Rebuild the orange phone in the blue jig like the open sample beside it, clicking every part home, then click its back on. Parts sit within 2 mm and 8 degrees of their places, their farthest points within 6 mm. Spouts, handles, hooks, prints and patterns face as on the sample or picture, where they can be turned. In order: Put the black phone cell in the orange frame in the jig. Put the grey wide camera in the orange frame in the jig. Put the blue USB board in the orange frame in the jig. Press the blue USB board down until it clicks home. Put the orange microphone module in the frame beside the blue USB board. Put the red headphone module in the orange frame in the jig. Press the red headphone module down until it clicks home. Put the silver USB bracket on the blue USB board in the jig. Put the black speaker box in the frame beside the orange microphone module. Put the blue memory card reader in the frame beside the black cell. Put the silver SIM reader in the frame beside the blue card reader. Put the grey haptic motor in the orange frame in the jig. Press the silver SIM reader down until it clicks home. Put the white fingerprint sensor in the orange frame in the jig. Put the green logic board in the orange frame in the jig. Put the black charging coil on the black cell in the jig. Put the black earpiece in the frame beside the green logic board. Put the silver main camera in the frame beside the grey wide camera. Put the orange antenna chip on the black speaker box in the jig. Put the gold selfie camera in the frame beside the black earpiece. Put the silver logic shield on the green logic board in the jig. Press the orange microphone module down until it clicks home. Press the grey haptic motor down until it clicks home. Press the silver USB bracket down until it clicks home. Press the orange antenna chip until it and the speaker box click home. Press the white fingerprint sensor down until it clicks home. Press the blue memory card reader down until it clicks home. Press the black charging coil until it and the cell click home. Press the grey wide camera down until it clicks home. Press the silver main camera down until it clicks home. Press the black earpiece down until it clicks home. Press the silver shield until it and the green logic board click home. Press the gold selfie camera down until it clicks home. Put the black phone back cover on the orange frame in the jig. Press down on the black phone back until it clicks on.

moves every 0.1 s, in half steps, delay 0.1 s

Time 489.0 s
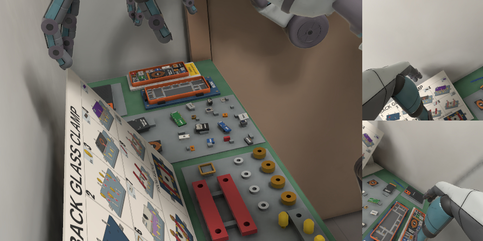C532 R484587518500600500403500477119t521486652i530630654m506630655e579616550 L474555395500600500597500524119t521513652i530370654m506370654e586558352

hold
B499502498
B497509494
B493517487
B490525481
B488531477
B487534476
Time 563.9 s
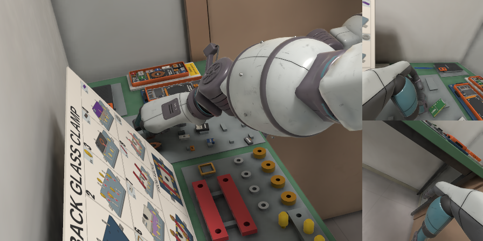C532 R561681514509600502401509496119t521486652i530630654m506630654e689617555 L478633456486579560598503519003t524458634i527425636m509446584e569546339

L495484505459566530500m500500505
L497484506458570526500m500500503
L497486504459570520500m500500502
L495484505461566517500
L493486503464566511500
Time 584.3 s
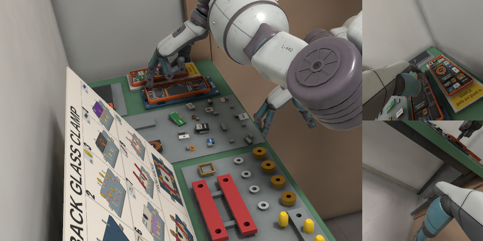C532 R561681514509600502401509496119t521486652i530630654m506630654e689617555 L489630505500600501598500521000t544404617i540364649m508450580e555584401

L498488498
L500476498
L503470492
L505468479
L507474467
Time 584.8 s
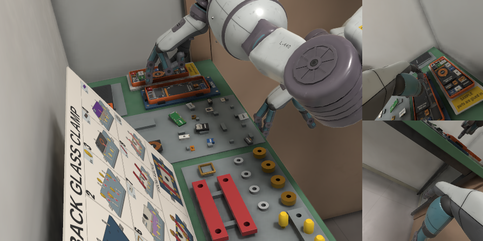C532 R561681514509600502401509496119t521486652i530630654m506630654e689617555 L489626505500600500598500522000t544404617i540364649m508450580e554583401

L506486471
L502496486500500500500
hold
hold
hold
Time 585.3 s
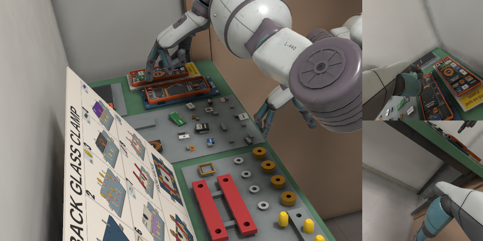C532 R561681513509600502401509496119t521486652i530630654m506630654e689617555 L490622500500600500598500522000t544404617i540364649m508450580e554583397

L499520506e499500506
L498540512e502506512
L498546512
L499532508
L499516504
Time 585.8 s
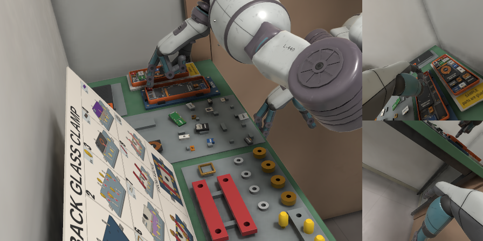C532 R561681514509600502401510496119t521486652i530630654m506630654e689617555 L489628501500600500598500522000t544404617i540364649m508450580e555584398

hold
L499500504
L499500504
hold
hold
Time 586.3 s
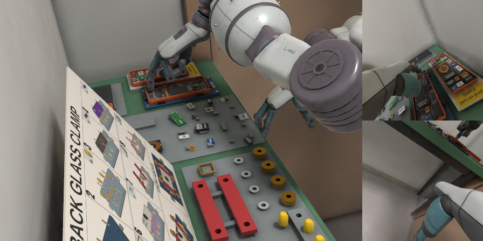C532 R561681514509600502401509496119t521486652i530630654m506630654e689617555 L489630502500600500598500522000t544404617i540364649m508450580e555585399

L500496498
L501490496
L501478492
L501470490
L500468488
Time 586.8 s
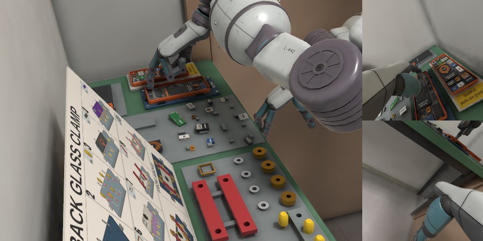C532 R561681514509600502401509496119t521486652i530630654m506630654e689617555 L489628501499600500598500522000t544404617i540364649m508450580e555584398

L500472488
L501484492
hold
hold
hold
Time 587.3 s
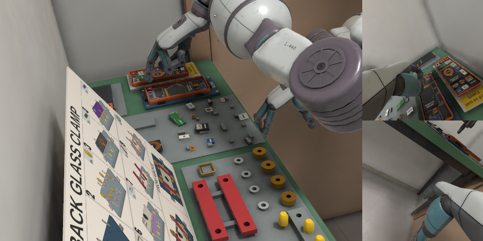C532 R561681514509600502401509496119t521486652i530630654m506630654e689617555 L489623500500600500598500522000t544404617i540364649m508450580e555583397

hold
L494512497498518500500e497488479
L488522496498536500500e498482461
L486528496500542500500e500482456
L492524501502538500500
L496520501502524500500
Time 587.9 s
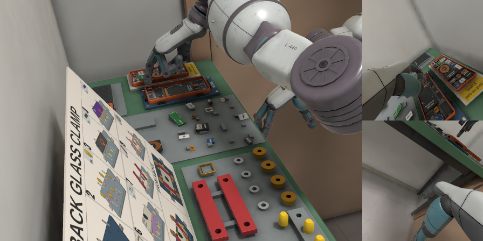C532 R561681514509600502401509496119t521486652i530630654m506630654e689617555 L488627499500600499600500504000t544404617i540364649m508450580e554580392

L500512502
L501508504500498500500
L503504507500492500500
L504502513500480500500
L505502521500470500500
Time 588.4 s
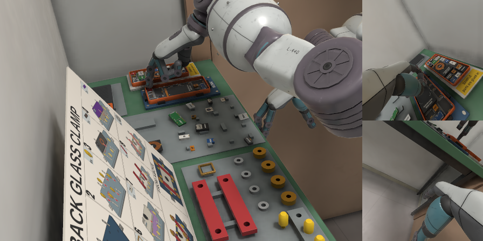C532 R561681514509600502401509496119t521486652i530630654m506630654e689617555 L488630500500600499600500497000t544404617i540364649m508450580e555581391

L506502527500462500500
L504502527500464500500e495516560
L502502516500476500500
L499500506
L498494500
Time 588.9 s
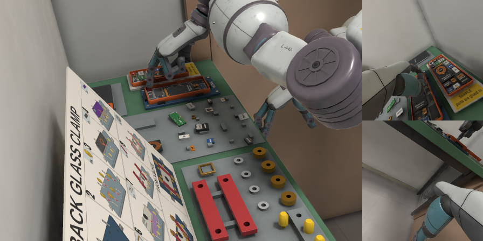C532 R561681514509600502401509496119t521486652i530630654m506630654e689617555 L489630505500600500598500521000t544404617i540363649m508450580e555584402

L498486500i500501501
L498476498
L501470492
L505470477
L507474467
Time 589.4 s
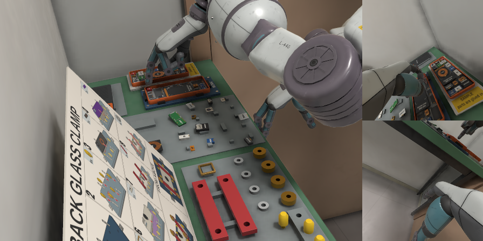C532 R561681514509600502401509496119t521486652i530630654m506630654e689617555 L488626504500600500598500522000t544404617i540364650m508450580e554583402

L506484473
hold
hold
hold
L500500500
